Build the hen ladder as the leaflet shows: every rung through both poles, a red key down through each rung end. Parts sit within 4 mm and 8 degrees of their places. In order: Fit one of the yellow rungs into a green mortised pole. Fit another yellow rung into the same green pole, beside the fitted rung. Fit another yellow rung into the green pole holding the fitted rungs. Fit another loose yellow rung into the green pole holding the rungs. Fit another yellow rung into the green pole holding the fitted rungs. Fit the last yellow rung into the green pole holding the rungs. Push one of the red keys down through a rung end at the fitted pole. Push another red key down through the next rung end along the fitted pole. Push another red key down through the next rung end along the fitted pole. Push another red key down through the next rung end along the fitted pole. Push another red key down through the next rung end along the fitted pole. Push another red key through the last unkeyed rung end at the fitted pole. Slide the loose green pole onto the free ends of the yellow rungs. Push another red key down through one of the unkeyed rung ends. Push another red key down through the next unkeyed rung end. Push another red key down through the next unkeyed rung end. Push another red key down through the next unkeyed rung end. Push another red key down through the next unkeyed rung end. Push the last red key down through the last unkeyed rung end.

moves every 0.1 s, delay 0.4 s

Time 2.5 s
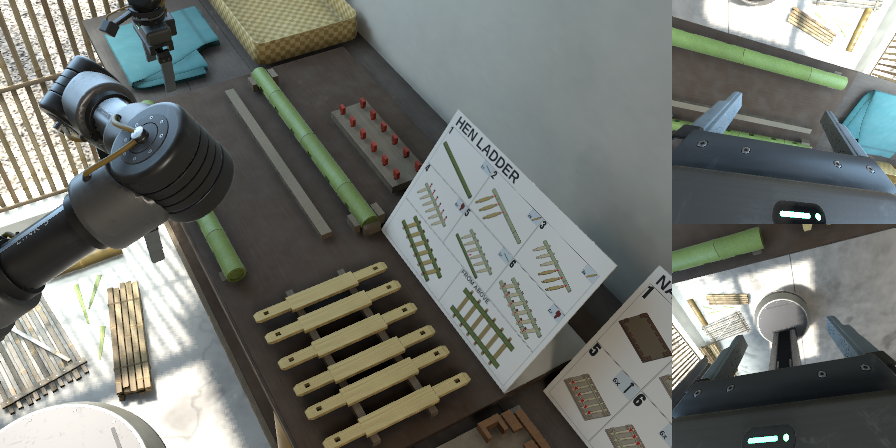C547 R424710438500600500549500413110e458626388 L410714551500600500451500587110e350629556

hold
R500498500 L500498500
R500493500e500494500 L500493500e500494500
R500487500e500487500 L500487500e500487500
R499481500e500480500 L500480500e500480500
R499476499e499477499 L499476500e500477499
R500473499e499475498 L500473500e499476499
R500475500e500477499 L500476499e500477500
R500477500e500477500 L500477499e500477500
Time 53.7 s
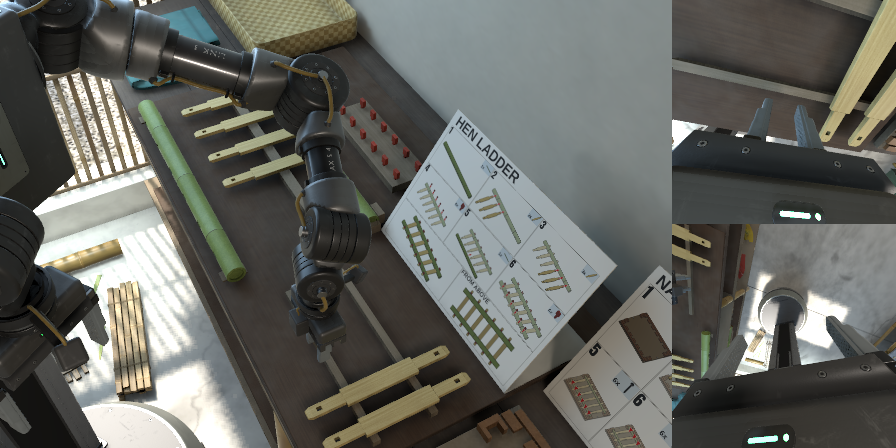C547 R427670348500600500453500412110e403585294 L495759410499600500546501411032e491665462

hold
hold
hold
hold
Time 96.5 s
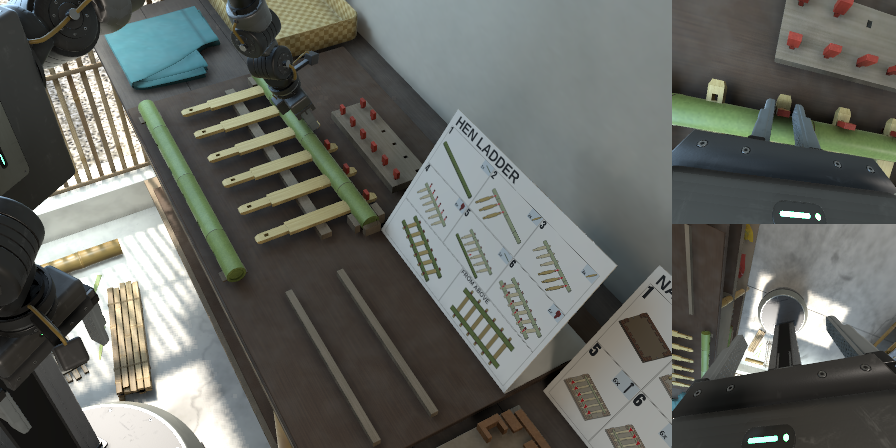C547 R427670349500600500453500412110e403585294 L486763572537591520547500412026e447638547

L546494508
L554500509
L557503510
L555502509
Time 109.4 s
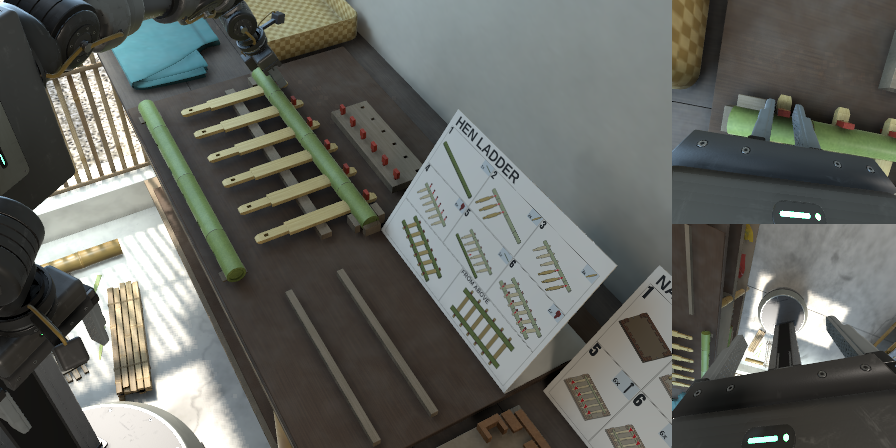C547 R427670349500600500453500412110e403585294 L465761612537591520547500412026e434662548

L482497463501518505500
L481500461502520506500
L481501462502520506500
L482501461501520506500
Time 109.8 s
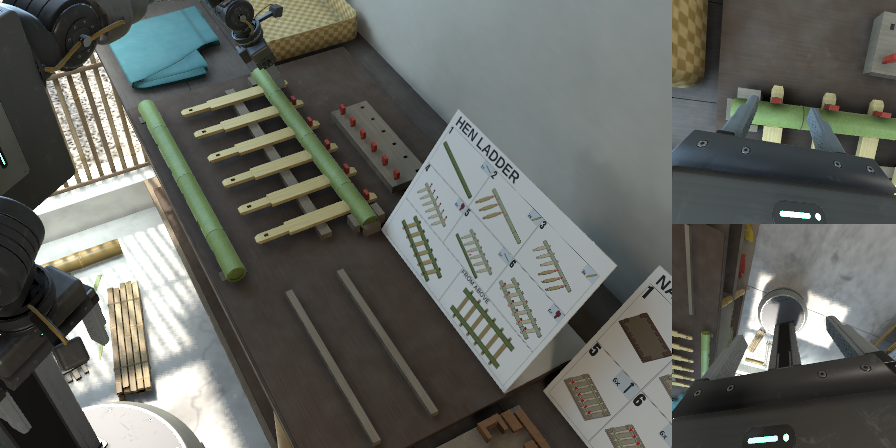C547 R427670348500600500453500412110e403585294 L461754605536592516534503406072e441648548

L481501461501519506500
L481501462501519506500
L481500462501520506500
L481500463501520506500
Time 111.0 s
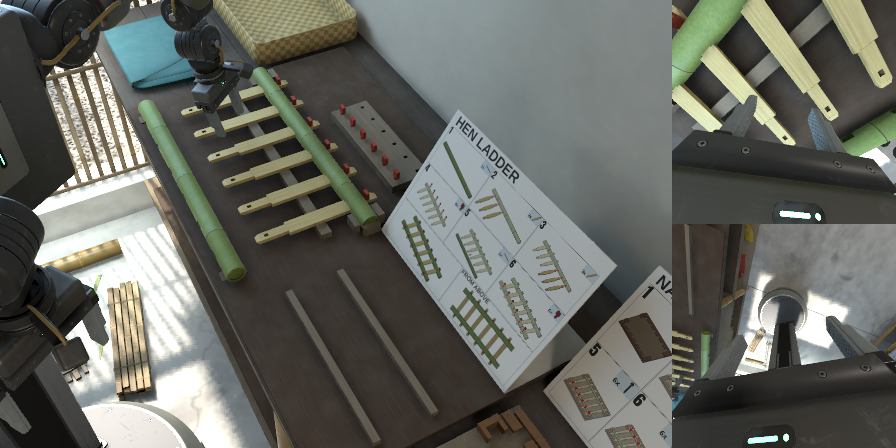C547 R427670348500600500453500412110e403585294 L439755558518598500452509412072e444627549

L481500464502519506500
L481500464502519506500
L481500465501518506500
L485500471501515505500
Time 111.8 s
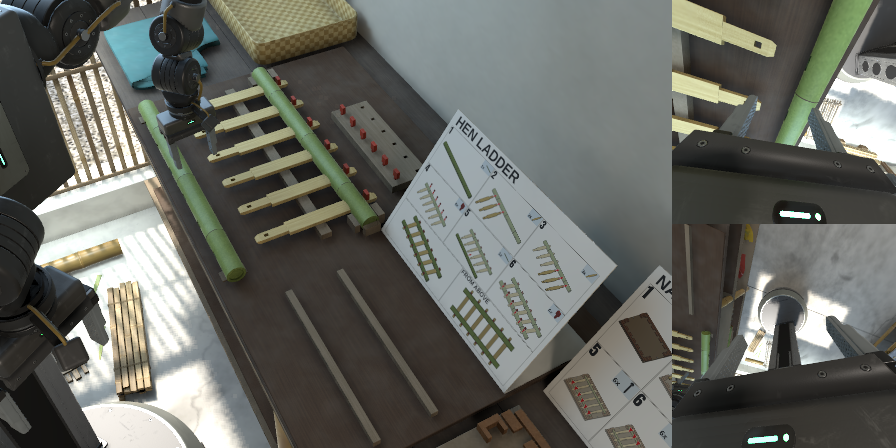C547 R427670348500600500453500412110e403585294 L424755529502600500414501449072e445628548

L500500501
L499502500
L495510498
L491519497500499500496
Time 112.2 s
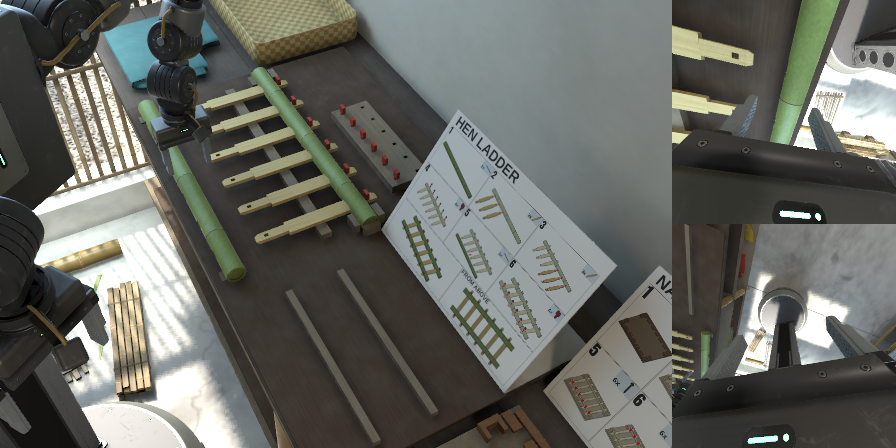C547 R427670349500600500453500412110e403585294 L422755526500600500411500454072e445629548

L491524497
L494525498500500500490
L497520499
L499513499
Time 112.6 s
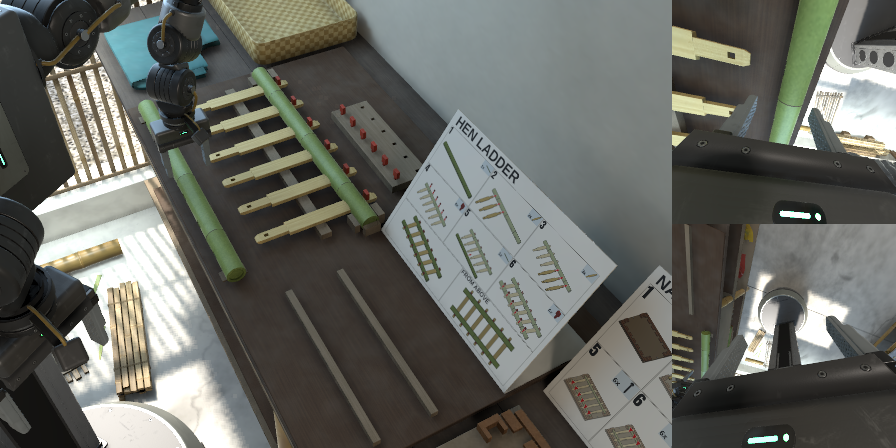C547 R427670348500600500453500412110e403585294 L421757525500600500411500454072e445631548

L500506499
hold
hold
L500500500500500500460
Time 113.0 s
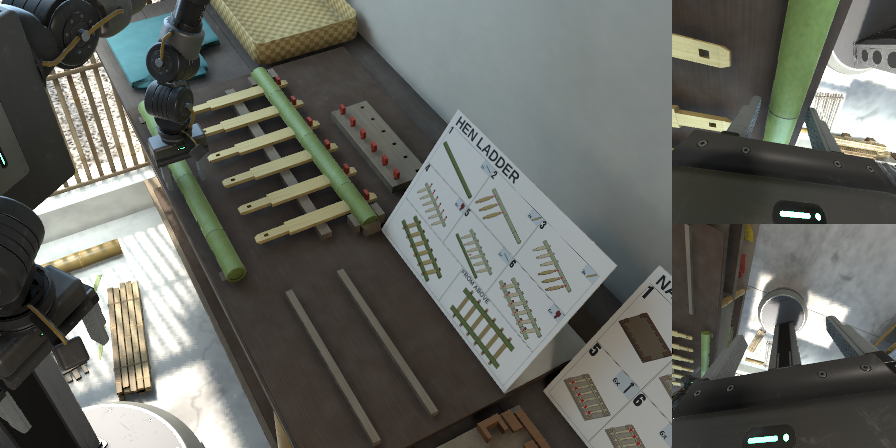C547 R427670349500600500453500412110e403585294 L419767525500600500411500454062e445643548

L500500500500500500460
L500500500500500500460
L499499500500500500460
L499499500500500500460
hold
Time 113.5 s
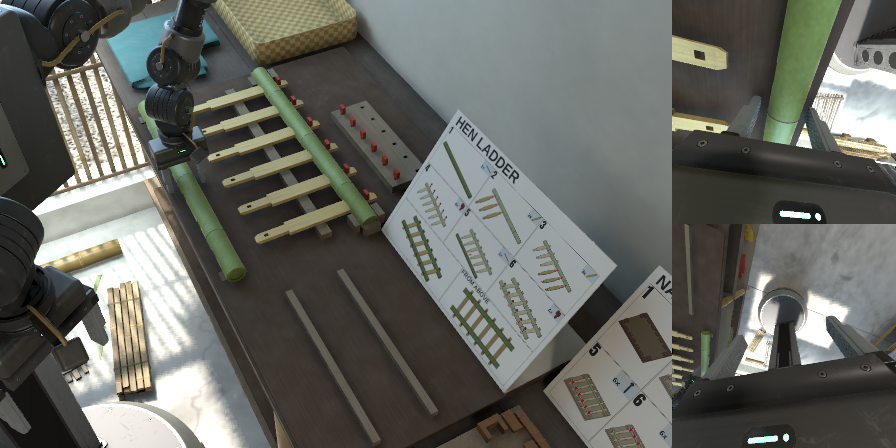C547 R427670348500600500453500412110e403585294 L419767524500600500411500454062e445643548

L500499500
L500496500
L501494500
L506495503
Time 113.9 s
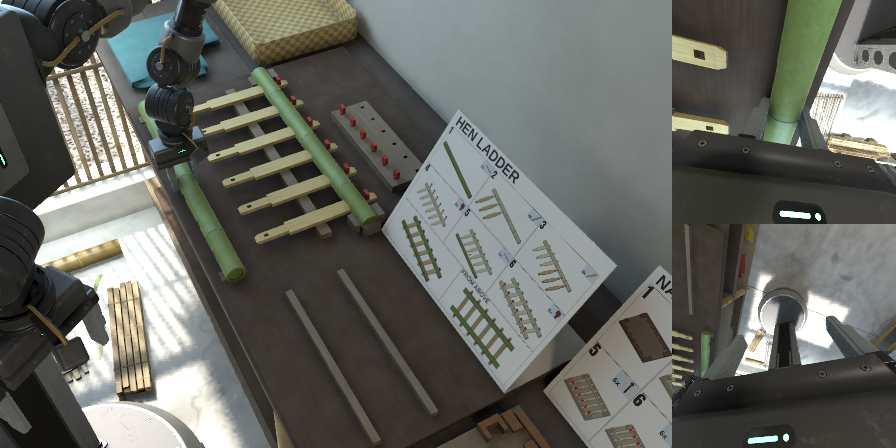C547 R427670349500600500453500412110e403585294 L419768525500600500411500454039e445643547

L512498506
L516498507
L517499507
L516501507
L513504506
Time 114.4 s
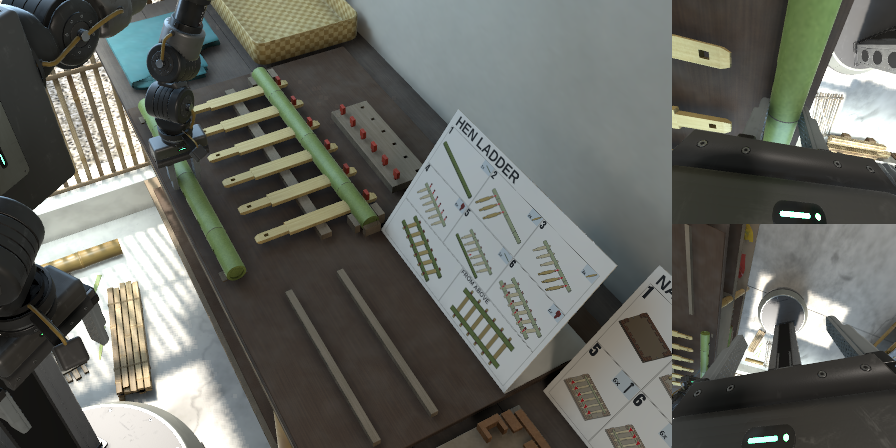C547 R427670349500600500453500412110e403585294 L420766525500600500411500454039e445641548

L508503503
hold
hold
hold
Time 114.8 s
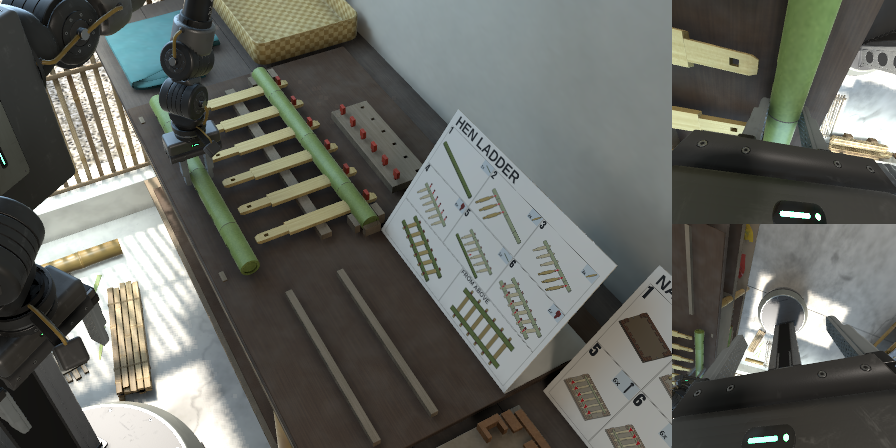C547 R427670349500600500453500412110e403585294 L426766528500600500411500454039e446639548

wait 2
L499499500
hold
L499499499
hold
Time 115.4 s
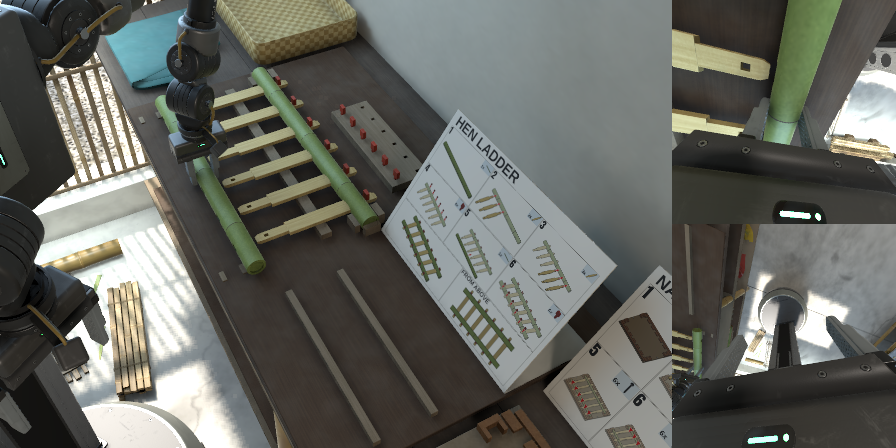C547 R427670349500600500453500412110e403585294 L428767529500600500411500454039e446639548

hold
L503500501
L505501503
L508500504
L510500505
L513500507
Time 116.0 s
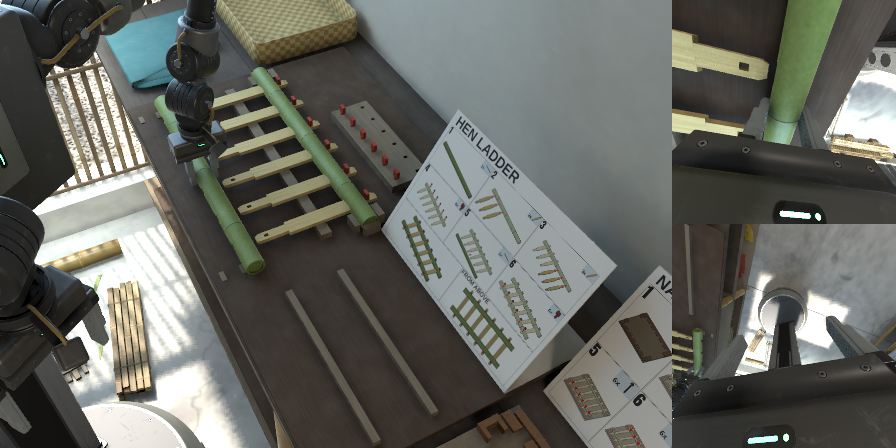C547 R427670349500600500453500412110e403585294 L428767529500600500411500454039e446639548

L516500509
L520499510
L524499512
L523499511
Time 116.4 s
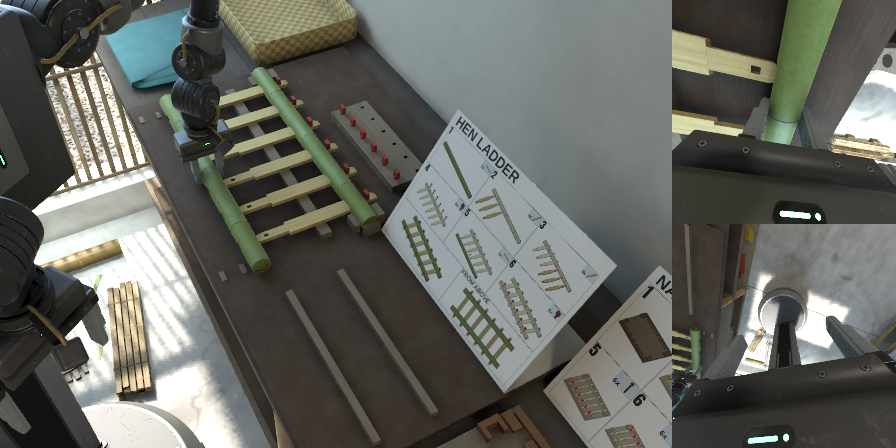C547 R427670348500600500453500412110e403585294 L432768531500600500411499454040e446638548

L520499510
L514499507
L510499505
hold
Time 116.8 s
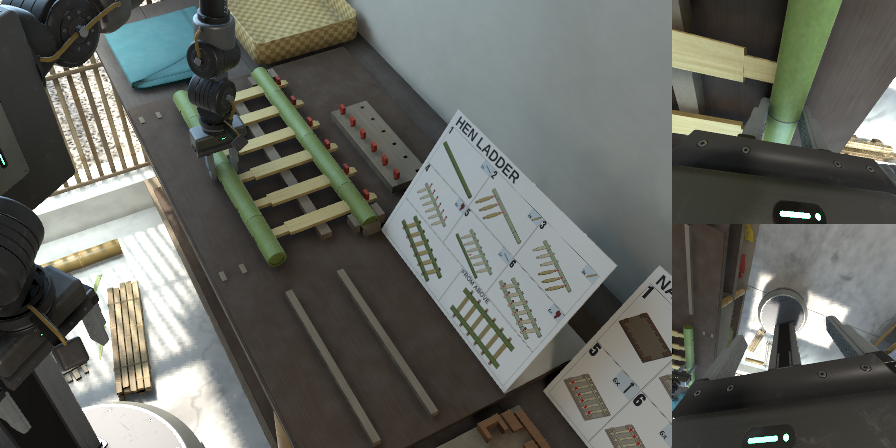C547 R427670349500600500453500412110e403585294 L440768536500600500411499454039e446636548

hold
hold
L500500500500500500519
hold
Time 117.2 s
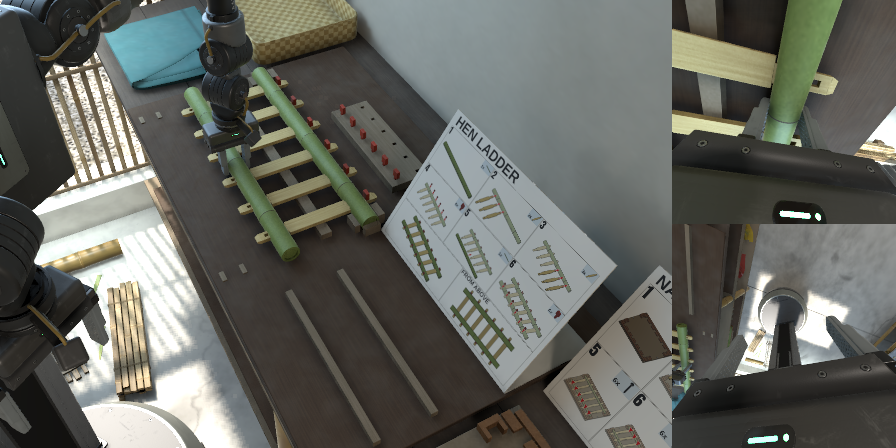C547 R427670349500600500453500412110e403585294 L445768538500600500411500454039e447635547

hold
hold
L500500500
hold
L500489499
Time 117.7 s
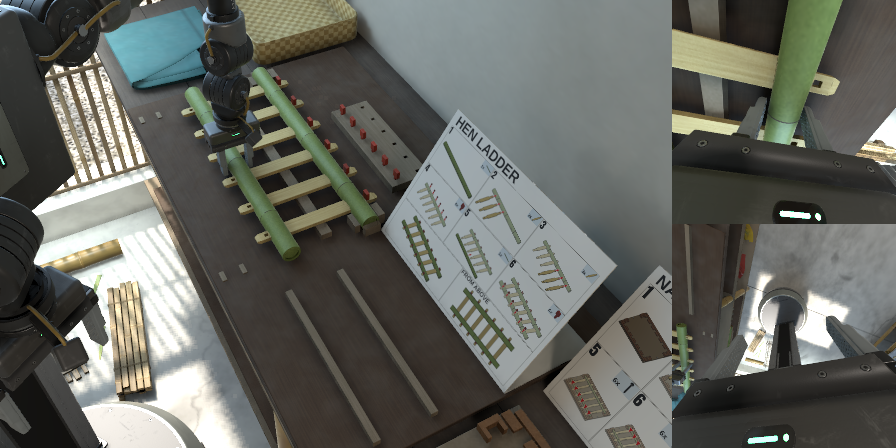C547 R427670348500600500453500412110e403585294 L445768538500600500411500454058e447635547

L500471499
L504463503500497499467
L510472508500492499500
L517486513499486499500
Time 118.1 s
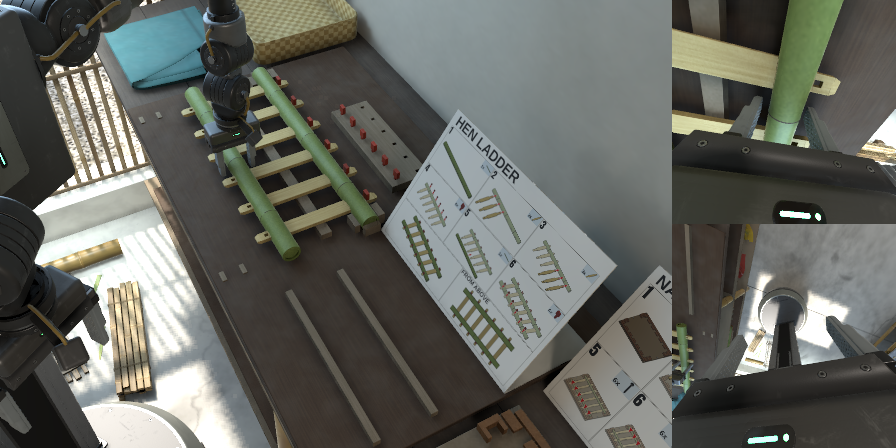C547 R427670349500600500453500412110e403585294 L445767538500600500411500454058e446634548

L523495517499482498500
L526499519499481498500
L526499520499481498500
L525499519500481498500
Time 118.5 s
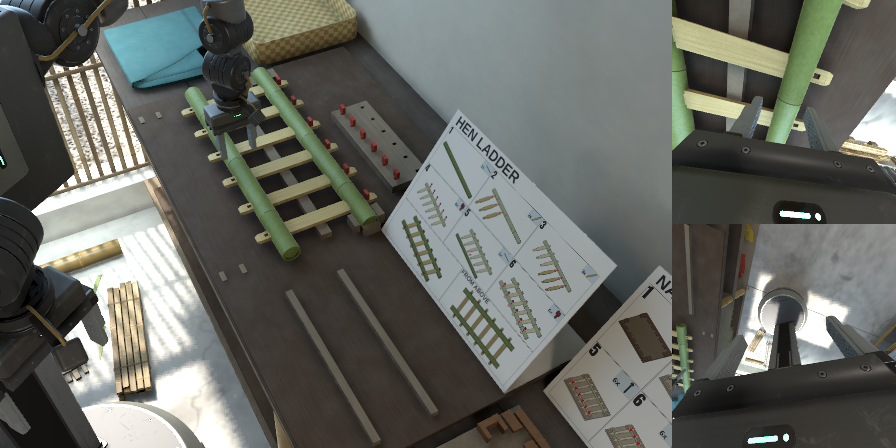C547 R426670348500600500453500412110e403585294 L449755541501600500417501444043e445623548

L525499518500480497500
L525499518499480497500
L525500519499480497500
L525501519500481498500
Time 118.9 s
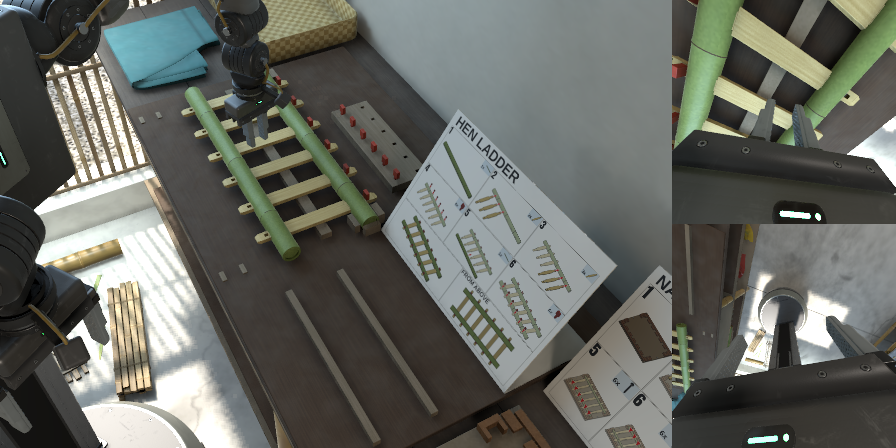C547 R427670349500600500453500412110e403585294 L459755549504600499435502424025e445623548

L525501519500481498500
L525500519500481498500
L525500519500480497500
L525501518499480497500
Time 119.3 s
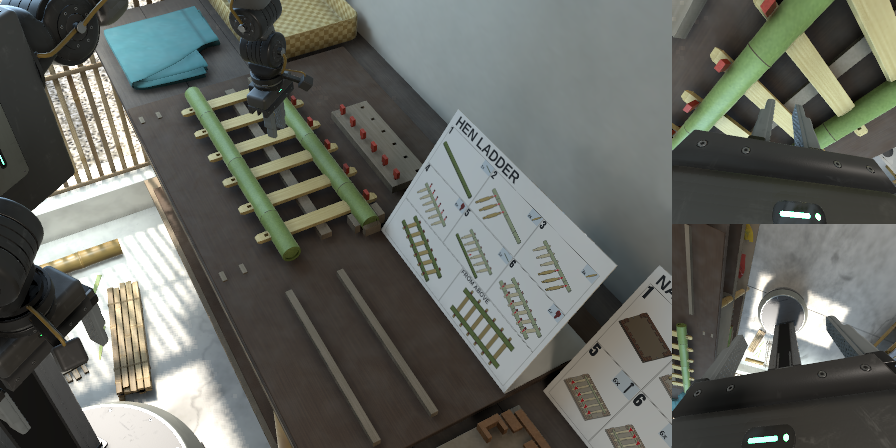C547 R427670348500600500453500412110e403585294 L470755557508600500459503409025e445626548

L525500519499481497500
L525501519500481498500
L525501520500481498500
L525501519500480498500
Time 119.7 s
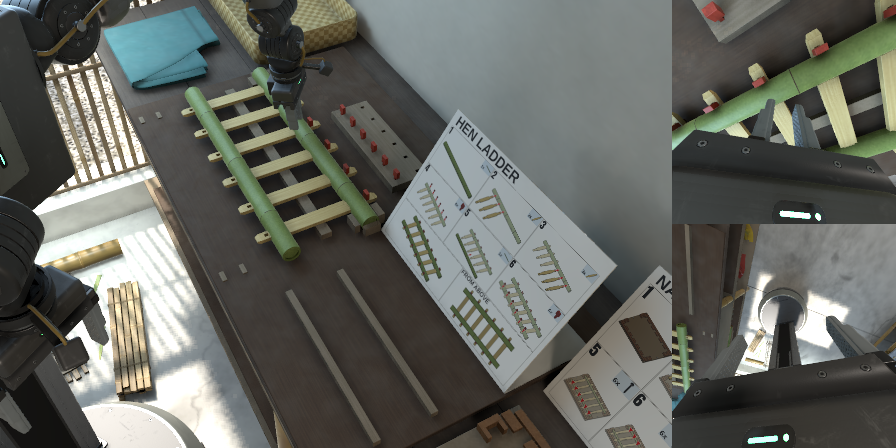C547 R427670348500600500453500412110e403585294 L480755565511599502487503401025e446630548

L525500519500480497500
L525500518500481497500
L524500519500482498500
L521500517499484498500
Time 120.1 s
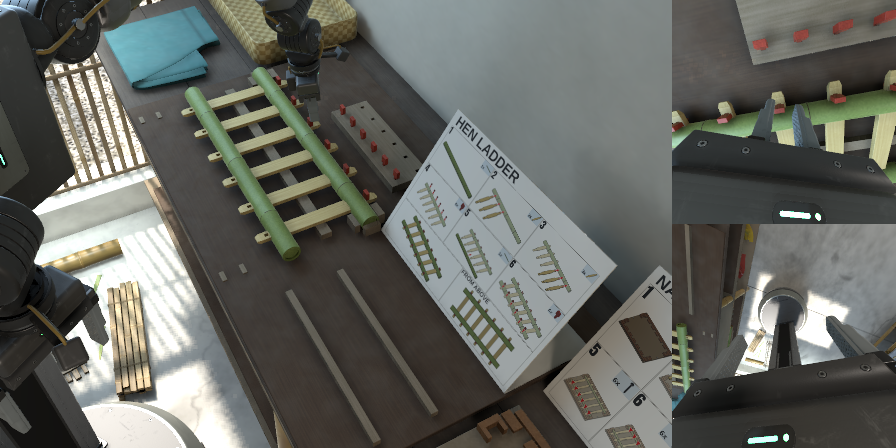C547 R427670349500600500453500412110e403585294 L490756573513599504514502401025e448636546

L516501513500487498500
L511500508500491499500
L505500503
hold
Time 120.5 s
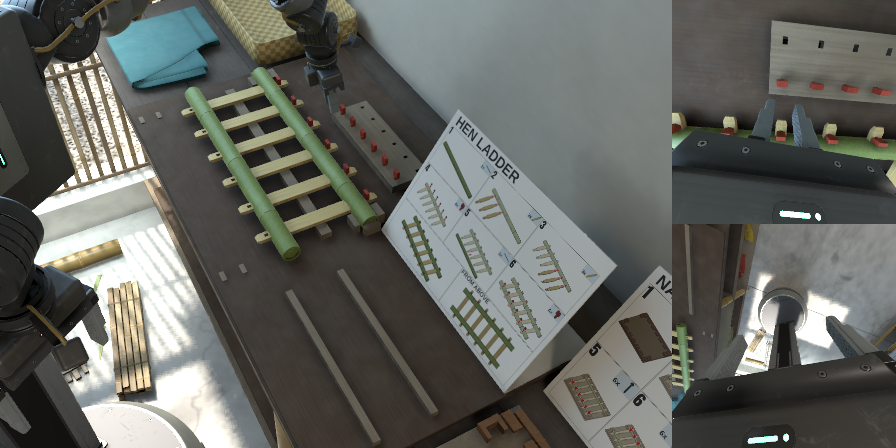C547 R427670348500600500453500412110e403585294 L500756580515599507539501408025e452645543

hold
hold
L500508500
L499516500
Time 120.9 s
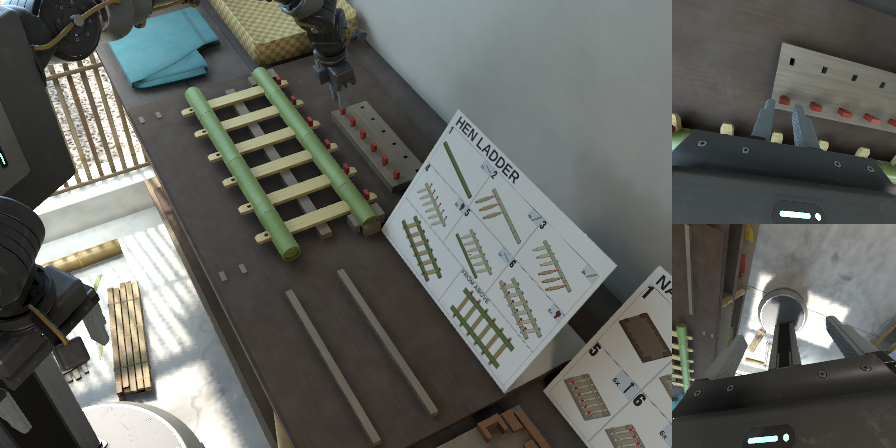C547 R427670349500600500453500412110e403585294 L503756583515599508547500412025e453649542

L499518499
L500512500
L500506500
hold
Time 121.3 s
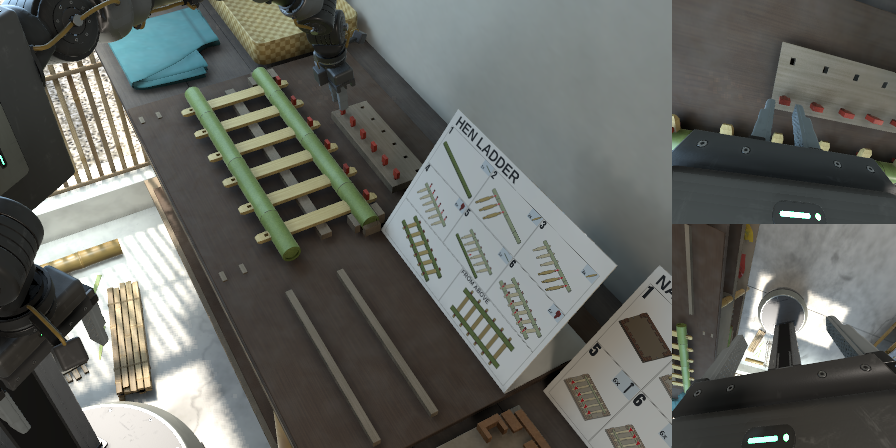C547 R427670348500600500453500412110e403585294 L503758582515599508546500411025e453650541

hold
L500499500500500499475
hold
hold
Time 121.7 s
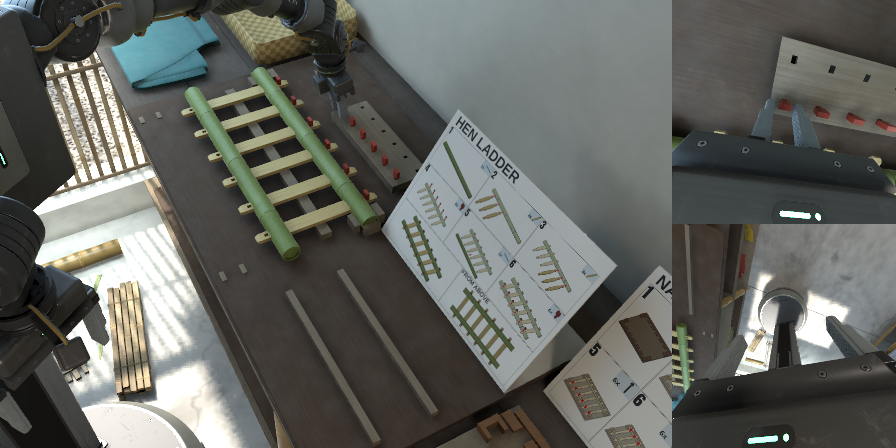C547 R427670349500600500453500412110e403585294 L502763582515599508546500411025e454656539

hold
L500498500
L500487500
L499475500
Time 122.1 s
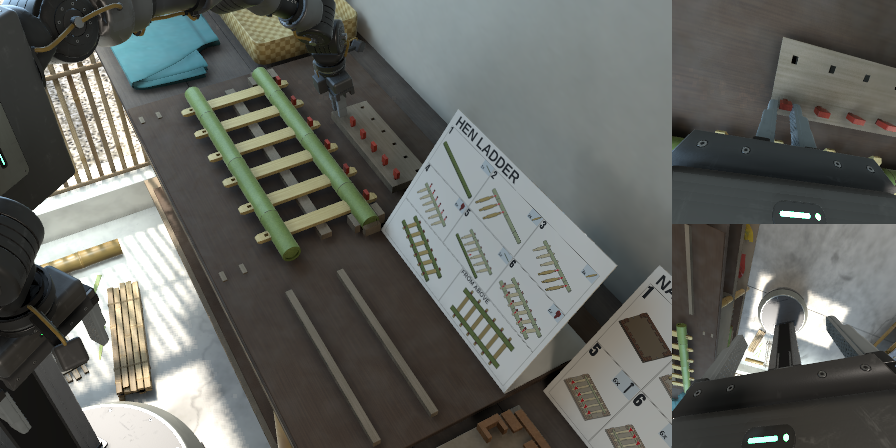C547 R427670349500600500453500412110e403585294 L502762583516598508546500411015e454656539

L495470500
L488475499
L473485501
L457494501
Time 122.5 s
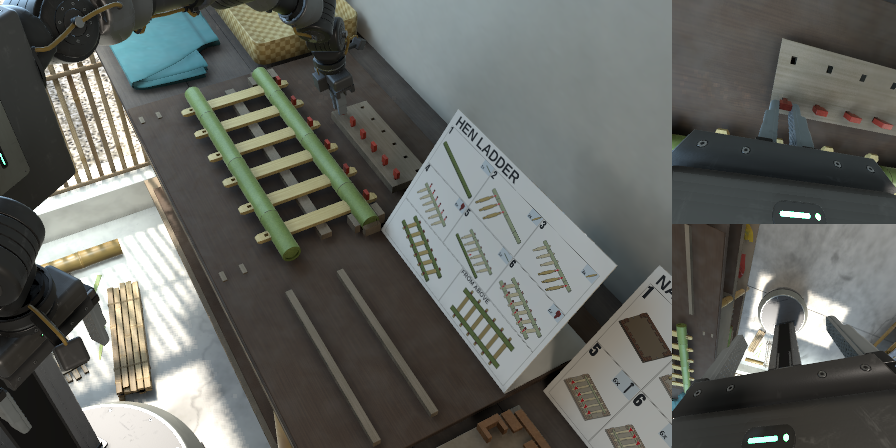C547 R427670349500600500453500412110e403585294 L503758583516598508546500411015e453650542

L448499501
L446499501
L446500501e489480505
L446500501
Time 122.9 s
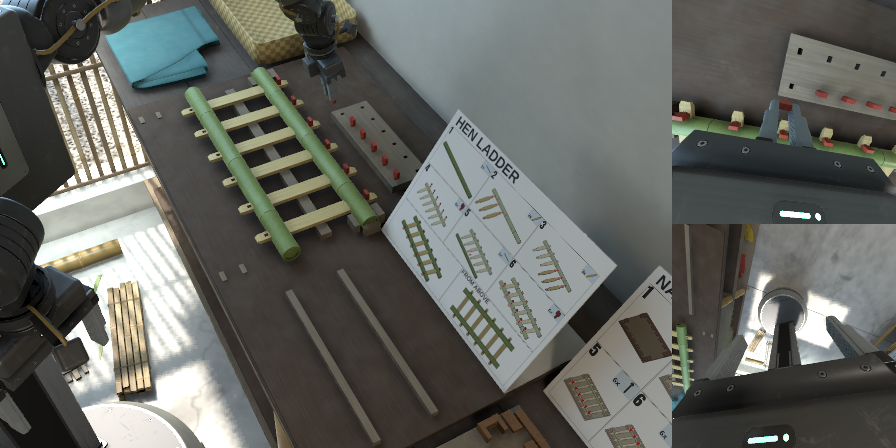C547 R427670348500600500453500412110e403585294 L492751583515598508546500411015e448636546

L447500501
L446500502500500501500
L447500501
L447500501
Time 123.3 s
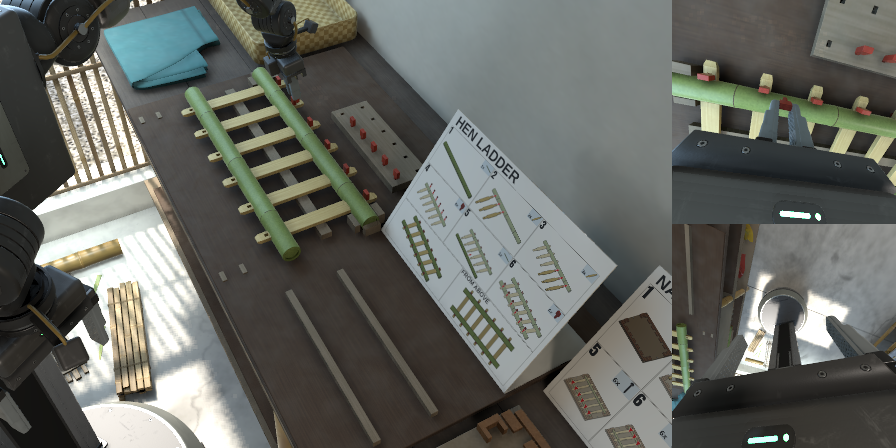C547 R427670349500600500453500412110e403585294 L473751583516598508546500411015e445628548

L446500501
L446500501
L447500501
L448500501
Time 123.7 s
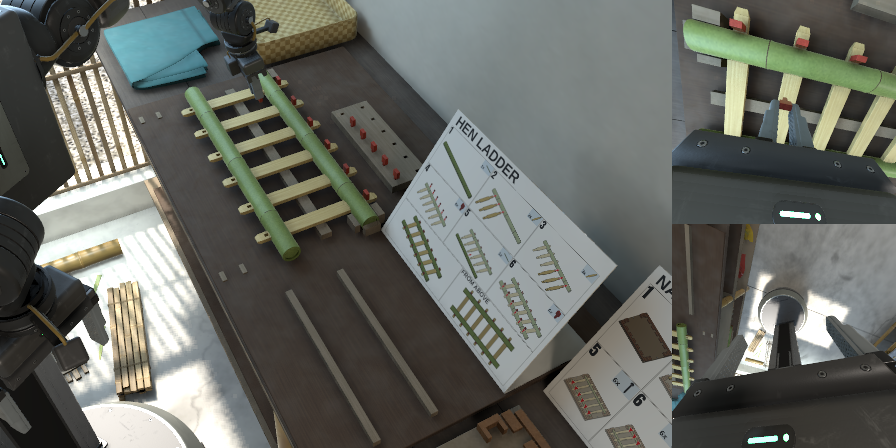C547 R427670349500600500453500412110e403585294 L448751583515599508547500411015e443626549

L448502501
L453505501e489532503
L466511501
L478516502
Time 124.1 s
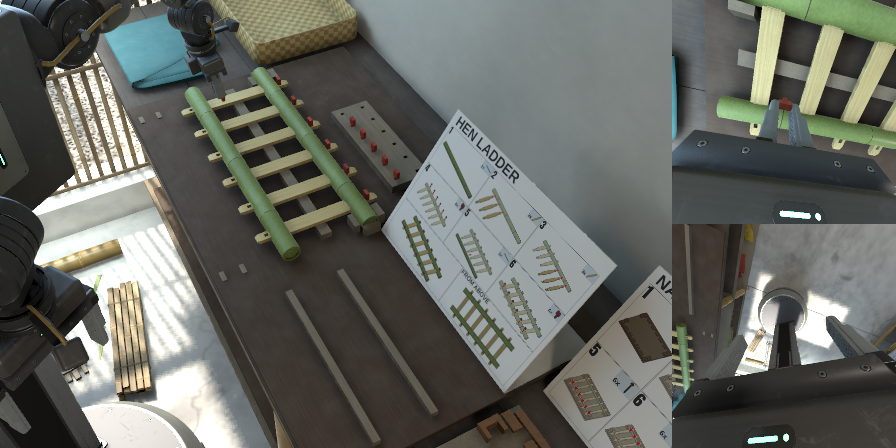C547 R427670348500600500453500412110e403585294 L426751584515599508547500412015e442633550

L490513501
hold
hold
hold
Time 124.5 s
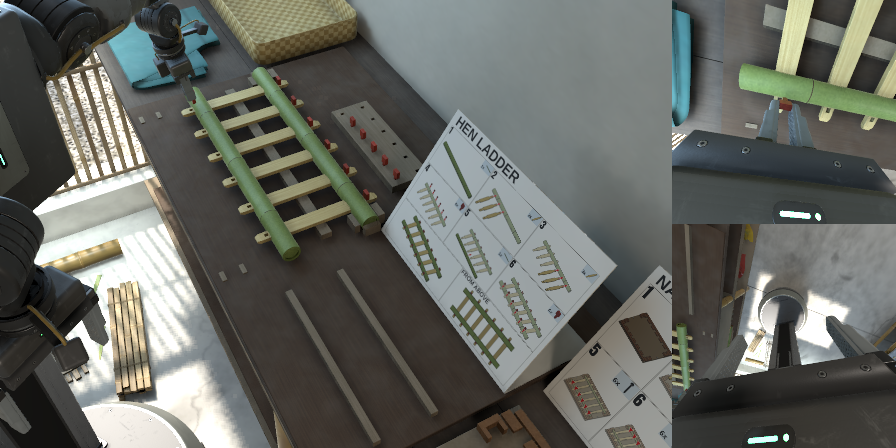C547 R427670348500600500453500412110e403585294 L412754584515599508547500411015e438645551

hold
hold
L499502500
L499505500
